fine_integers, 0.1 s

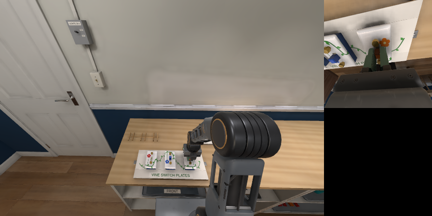R 381 -5 79, 0 0 -100, -1 -100 0, 13. Base. Camera 27 167 730, 80 0 -60, 1 -100 0
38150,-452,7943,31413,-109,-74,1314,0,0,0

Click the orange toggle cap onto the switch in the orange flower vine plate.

38149,-451,7871,31413,-111,-70,14,-4,1,1
